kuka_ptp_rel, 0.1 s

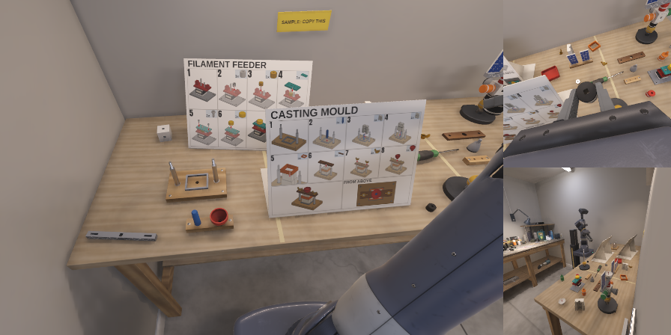R joints 62 31 54 39 71 112, 454 -454 1206, 70 -5 -71, -1 -100 7, 34. Torso joints 484. Base. Head -5 47. Camera 20 145 1510, 68 -6 -73, -9 -100 0

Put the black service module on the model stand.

PTP_REL {A1 2.41, A2 1.33, A3 -0.95, A4 -0.26, A5 0.74, A6 0.01}
GRIP(0.0)
